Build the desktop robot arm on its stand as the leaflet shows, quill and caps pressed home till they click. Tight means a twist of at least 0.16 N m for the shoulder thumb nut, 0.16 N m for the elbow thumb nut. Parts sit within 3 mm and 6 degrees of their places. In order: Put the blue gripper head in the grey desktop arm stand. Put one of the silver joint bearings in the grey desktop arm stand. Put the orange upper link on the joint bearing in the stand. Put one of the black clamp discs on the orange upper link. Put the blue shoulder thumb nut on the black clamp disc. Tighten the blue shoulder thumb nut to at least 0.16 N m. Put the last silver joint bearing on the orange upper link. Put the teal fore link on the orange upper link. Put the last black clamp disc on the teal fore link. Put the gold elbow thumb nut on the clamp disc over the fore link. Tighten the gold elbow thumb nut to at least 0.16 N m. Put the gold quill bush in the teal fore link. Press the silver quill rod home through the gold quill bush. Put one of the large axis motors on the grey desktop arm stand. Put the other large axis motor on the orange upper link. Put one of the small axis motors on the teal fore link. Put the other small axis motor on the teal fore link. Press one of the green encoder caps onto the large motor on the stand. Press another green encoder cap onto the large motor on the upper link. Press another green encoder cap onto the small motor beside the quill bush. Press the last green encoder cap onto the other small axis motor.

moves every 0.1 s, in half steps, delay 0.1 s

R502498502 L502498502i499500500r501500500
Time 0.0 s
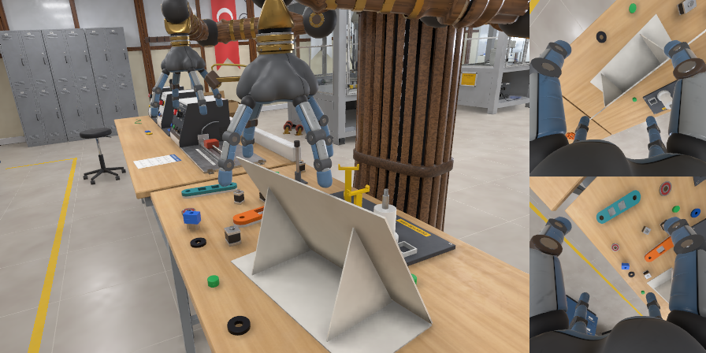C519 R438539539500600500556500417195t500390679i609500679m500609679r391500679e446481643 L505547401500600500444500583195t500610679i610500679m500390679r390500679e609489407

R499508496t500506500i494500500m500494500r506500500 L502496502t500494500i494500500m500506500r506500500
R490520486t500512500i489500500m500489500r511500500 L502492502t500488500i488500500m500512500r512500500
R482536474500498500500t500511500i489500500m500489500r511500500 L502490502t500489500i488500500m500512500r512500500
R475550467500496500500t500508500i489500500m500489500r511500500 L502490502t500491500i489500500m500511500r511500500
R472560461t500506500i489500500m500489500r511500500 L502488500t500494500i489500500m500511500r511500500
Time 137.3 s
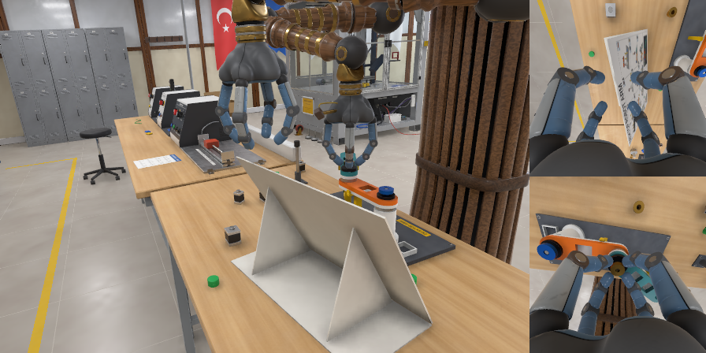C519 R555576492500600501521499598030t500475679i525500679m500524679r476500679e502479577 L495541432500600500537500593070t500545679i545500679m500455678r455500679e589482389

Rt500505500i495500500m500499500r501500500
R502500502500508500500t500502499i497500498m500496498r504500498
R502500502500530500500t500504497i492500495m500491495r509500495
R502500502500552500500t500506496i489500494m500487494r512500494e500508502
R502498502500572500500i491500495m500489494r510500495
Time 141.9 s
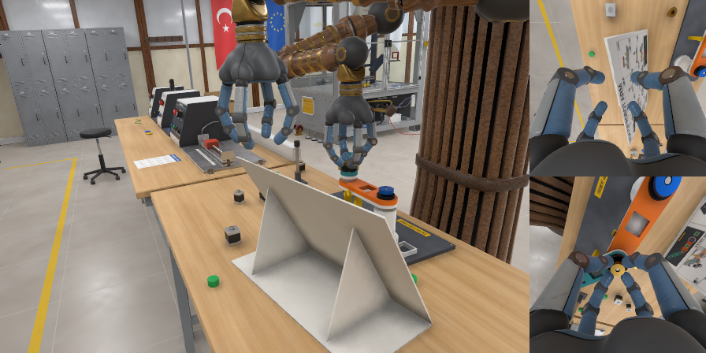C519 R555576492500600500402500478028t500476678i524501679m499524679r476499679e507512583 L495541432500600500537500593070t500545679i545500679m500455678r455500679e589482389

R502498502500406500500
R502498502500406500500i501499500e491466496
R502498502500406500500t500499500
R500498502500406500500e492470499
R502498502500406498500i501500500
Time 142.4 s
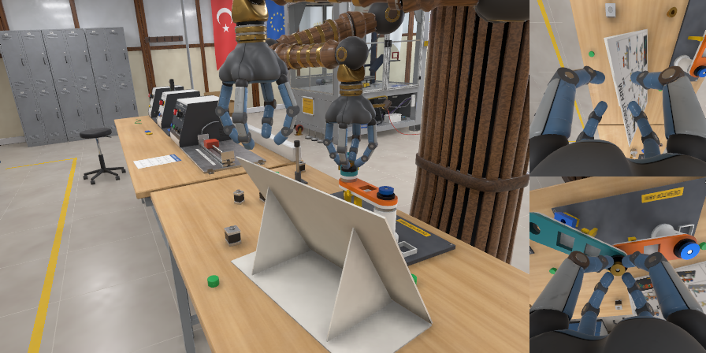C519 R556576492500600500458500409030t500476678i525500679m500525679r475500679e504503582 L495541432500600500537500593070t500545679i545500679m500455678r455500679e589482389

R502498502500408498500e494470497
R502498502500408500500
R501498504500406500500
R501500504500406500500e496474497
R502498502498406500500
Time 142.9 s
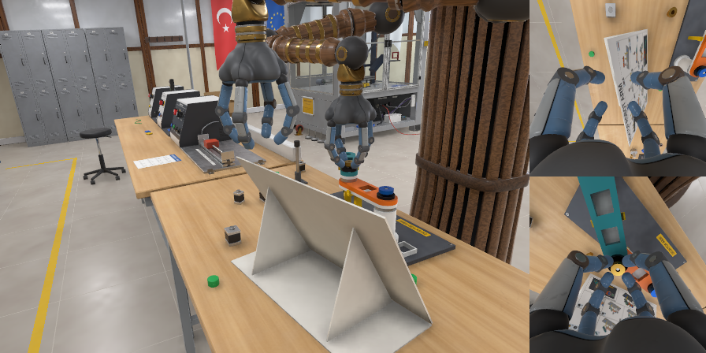C519 R556576492500600501545501411031t500475678i525500679m500525679r475500679e503495581 L495541432500600500537500593070t500545679i545500679m500455678r455500679e589482389

R502496502498406500500e499474496
R502498502500406500500
R502498502500406500500
R502500502500406500500e499480496
R502498502500406500500
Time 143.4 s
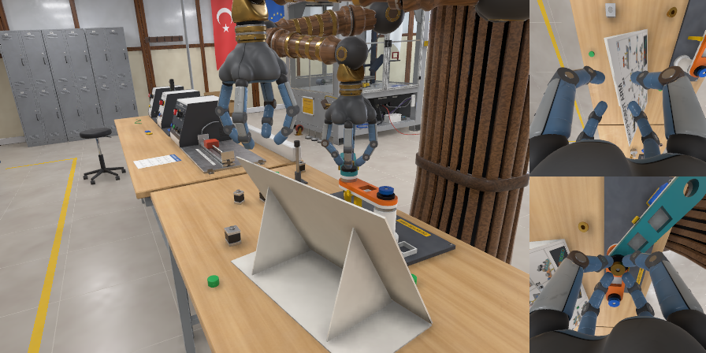C519 R556576492500600500598500481031t500475678i525500679m500525679r475500679e502489580 L495541432500600500537500593070t500545679i545500679m500455678r455500679e589482389

R502498502500408500500e499476496
R501498504500408500500
R502498502498406500500
R502498502498406500500e500484498
R499498504500408500500
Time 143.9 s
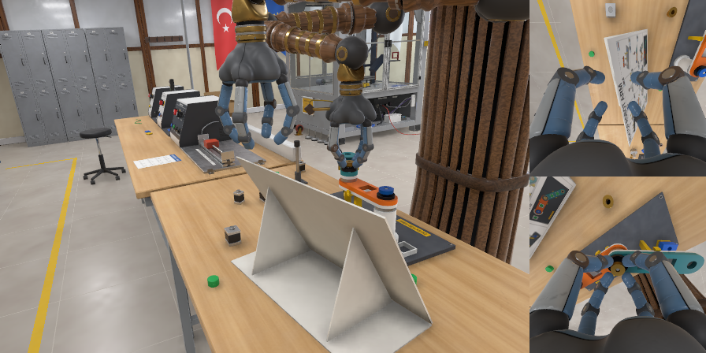C519 R556576492500600500576500565031t500475678i525500679m500525679r475500679e502483578 L495541432500600500537500593070t500545679i545500679m500455678r455500679e589482389

R501498504500418500500
R502500502500432500500e501488496
R502500502500458500500
R502498502
R502498502498498500500
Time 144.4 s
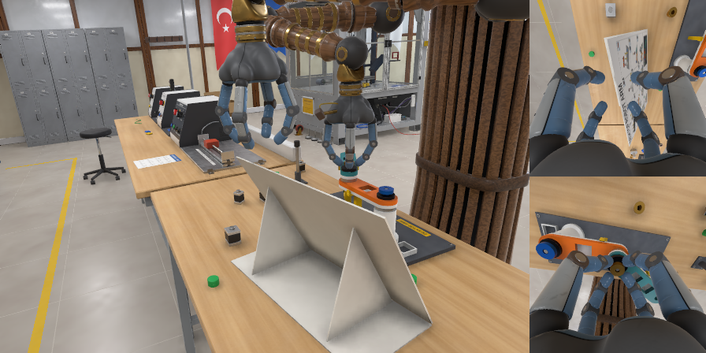C519 R556576492500600500518500598031t500475678i525500679m500525679r475500679e502478577 L495541432500600500537500593070t500545679i545500679m500455678r455500679e589482389

hold
Rt500501501i499500500m500498500r502500500
Rt500504501i495500500m500495500r506500500
Rm500495500
R502498502500502500500t500506500i495500500m500494500r506500500
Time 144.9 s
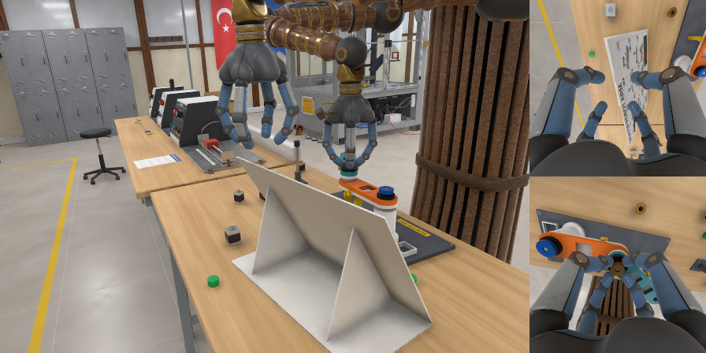C519 R556576492500600500517500599028t500476679i524500679m500524679r477500679e502478578 L495541432500600500537500593070t500545679i545500679m500455678r455500679e589482389

R502498502500506500500t500502499i499500499m500498499r503500498
R500500502500522500500t500505497i494500497m500493496r508500496
R500500502500544500500t500507496i491500495m499490494r511500494
R502498502500566500500i491501495e499514504
R502498502500584500500t500507496i490501495m499489494r512499494
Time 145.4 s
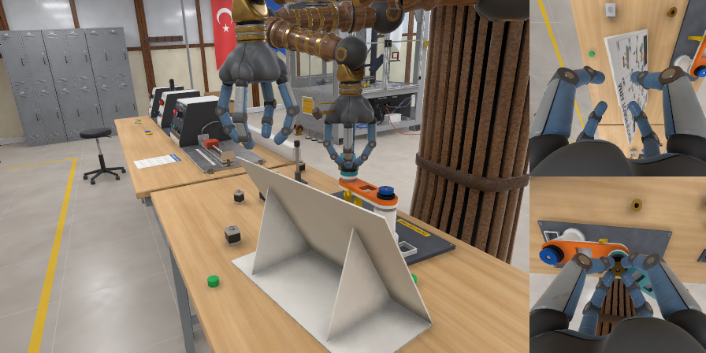C519 R556576492500600500534500594023t500479679i522500679m500522679r479500680e502480578 L495541432500600500537500593070t500545679i545500679m500455678r455500679e589482389

R502498502500592502500t500508496i489501495m499488494r513499494e499518504
R502498502500594502500i489500494m499487493r514499493e500512502
R502498502500594500500
R502498502500594500500r513500493
R502498502500594500500e502522502
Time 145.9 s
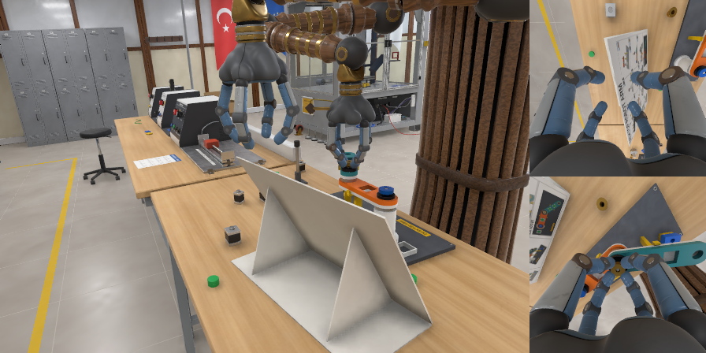C519 R555576492500600500593500536022t500479679i521500678m500521679r479500679e502484579 L495541432500600500537500593070t500545679i545500679m500455678r455500679e589482389

R502498502500594500500
R502498502500592500500e501520504
R502498502500592500500
R502498502500594500500e501520504
R502498502500594500500
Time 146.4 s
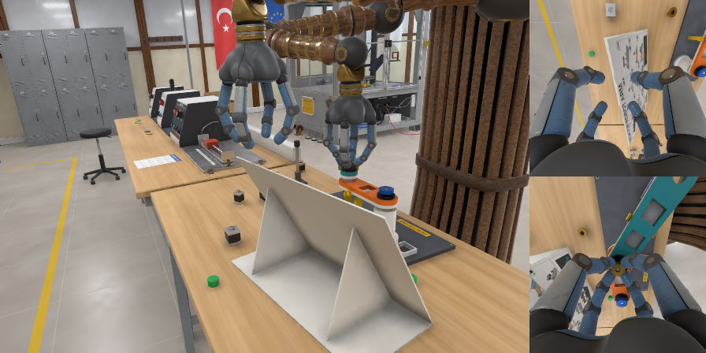C519 R555576492500600500586500449022t500479679i521500678m500521679r480500679e503491580 L495541432500600500537500593070t500545679i545500679m500455678r455500679e589482389

R500498502500594500500
R502498502500594500500e503528507
R502498502500594500500
R502498502500592500500e506528503
R502498502500592500500
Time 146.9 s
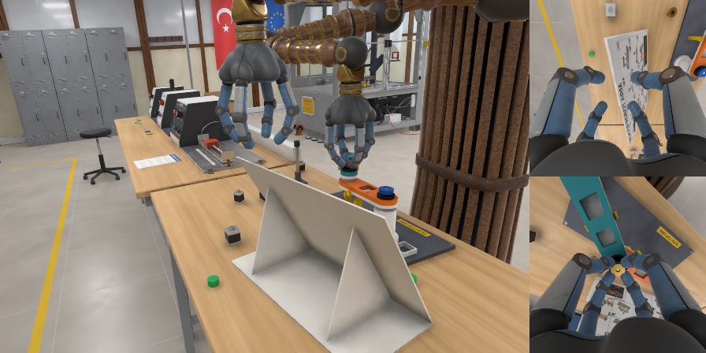C519 R555576492500600500513500401022t500479679i521499678m500521679r480500679e503498581 L495541432500600500537500593070t500545679i545500679m500455678r455500679e589482389

R502498502500594500500e505528507
R501498504500594500500
R502498502500594500500
R500498502500596502500e507532505
R502498502500598502500
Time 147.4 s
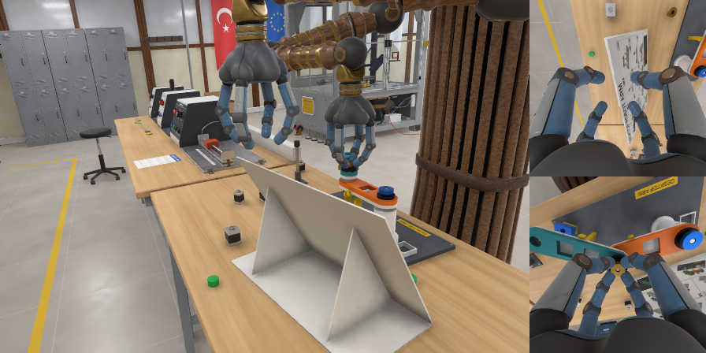C519 R555576492501600501430501428022t500479679i521499678m500521679r480500679e505507583 L495541432500600500537500593070t500545679i545500679m500455678r455500679e589482389

R502498502500598500500e509534506
R502498502498598500500i489502494m499488494r513499493
R502498502500598502500e511538506
R502498502500596502500
R502498502500586500500e514534502
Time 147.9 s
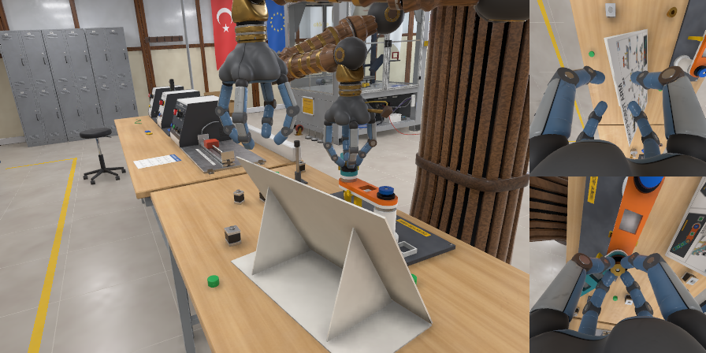C519 R555576492501600500401501514022t500479679i521500678m500521679r479500679e508517584 L495541432500600500537500593070t500545679i545500679m500455678r455500679e589482389

R502498502500572500500
R500498502500544502500
R502498502500516502500
Ri490500496m500489495r512501494
Rt500506497i493500497m500492496r510501495
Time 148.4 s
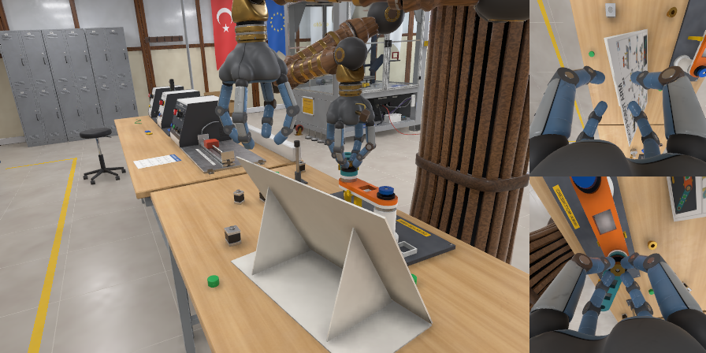C519 R556576492500600500422500563022t500479679i521500678m500521679r479499679e511524584 L495541432500600500537500593070t500545679i545500679m500455678r455500679e589482389

Rm500493497r509501496
Rt500502498i497500498m500496498r504500498
Rt500499500i500500499m500500499r500499500
R501498504500482500500i501500500m500501500r499500500
R502498502500458500500t500499500i502500500m500502500r499500500e490478500
R502498502500434500500t500498500i502500500m500502500r498501500
R502498502500416500500t500498500i502500500m500503500r498501500e484462499
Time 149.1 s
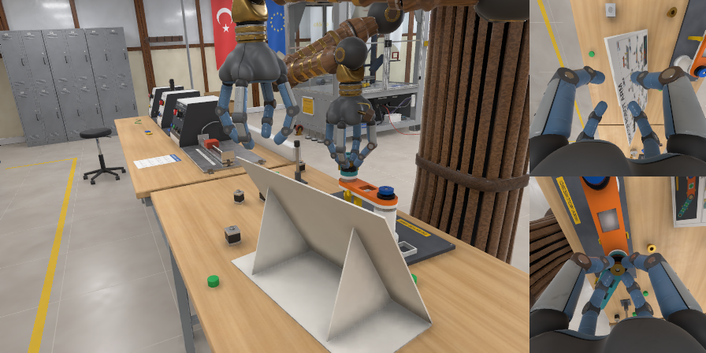C519 R555576492500600500414500550026t500477679i523500678m499523679r477499680e510521584 L495541432500600500537500593070t500545679i545500679m500455678r455500679e589482389

R502498502498406500500t500498500i501500500m500502500r498500499
R502498502498404500500r498500499e486460500
R502498502500406500500
R502498502500406500500i501500500
R502500502500404498500m501500500e491464496
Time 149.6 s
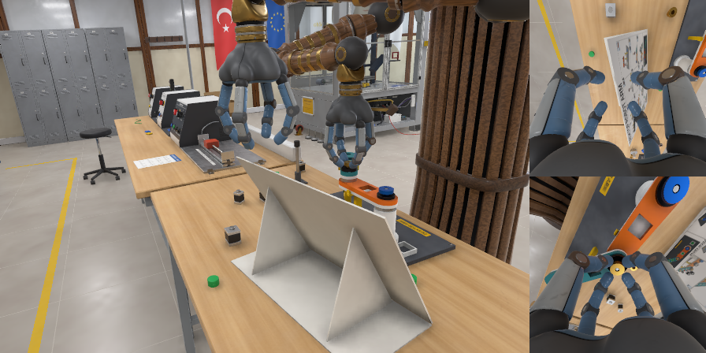C519 R555576492500600500406500466031t500475679i524500678m499525679r475499679e506511583 L495541432500600500537500593070t500545679i545500679m500455678r455500679e589482389

R502498502500404498500
R501498504500406500500
R502498502500406500500e492468497
R500498502500404500500
R502498502500404500500
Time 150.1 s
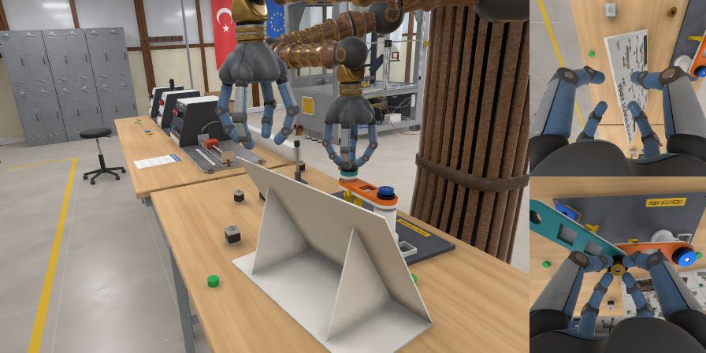C519 R555576492500600500469500405031t500475679i525500678m500525679r474499679e504501582 L495541432500600500537500593070t500545679i545500679m500455678r455500679e589482389

R502498502500406500500e494472497
R502498502500406500500
R501498504500404500500e496474497
R501498504500404500500
R502498502500406500500e496474497
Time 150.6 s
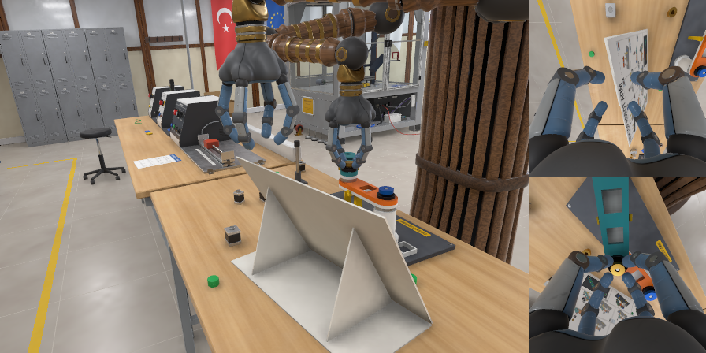C519 R555576492500600500557500418031t500475679i525500678m500525679r474500679e503494581 L495541432500600500537500593070t500545679i545500679m500455678r455500679e589482389

R502500502500406500500
R500498502500406500500e499478496
R502498502500404500500
R502498502500404500500e499478496
R504498503500406500500
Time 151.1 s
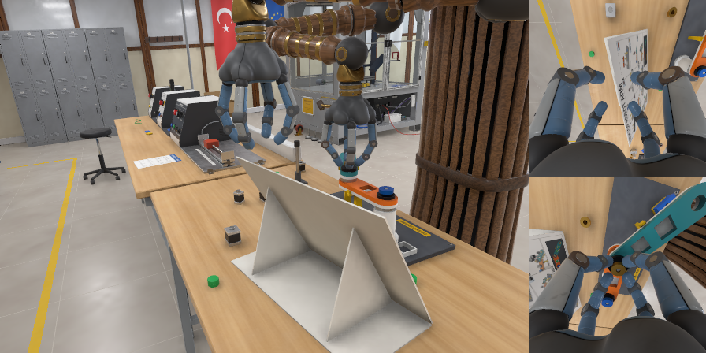C519 R555576492500600500600500496031t500475679i525500678m500525679r474500679e502487579 L495541432500600500537500593070t500545679i545500679m500455678r455500679e589482389

R502498502498406500500e501478496
R502498502498404500500
R501498504500404500500
R501500504500406500500e501486496
R500498502500412500500
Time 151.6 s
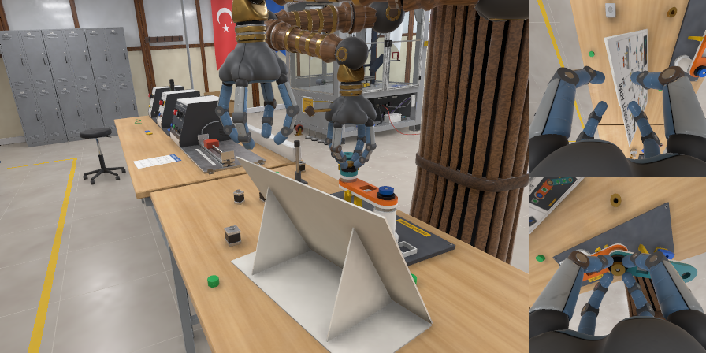C519 R556576492500600500564500577031t500475679i525500678m500525679r474500679e502481578 L495541432500600500537500593070t500545679i545500679m500455678r455500679e589482389

R502498502500422500500
R502498502500442500500e500492498
R502498502500472500500
hold
hold
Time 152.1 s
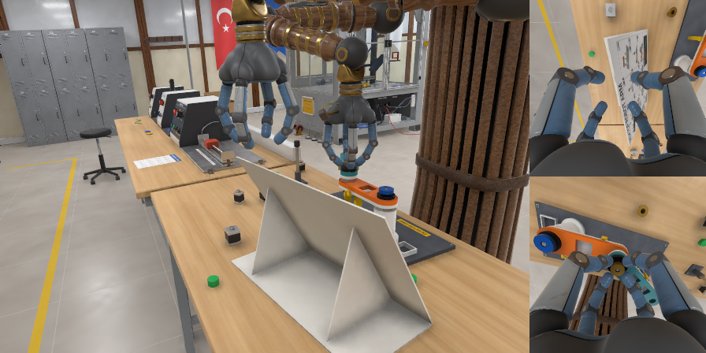C519 R555576492500600500508500600031t500475679i525500678m500525679r474500679e502478577 L495541432500600500537500593070t500545679i545500679m500455678r455500679e589482389

hold
Rt500505500i497500501m500495500r504500500
Rt500506500i496500501r505500500
R502498502498502500500t500506500i495500500m500495500
R502498502498508500500t500501500i494500500m500499500r505500500
R501500504500526500500t500502499i498500499m500497499r502500499
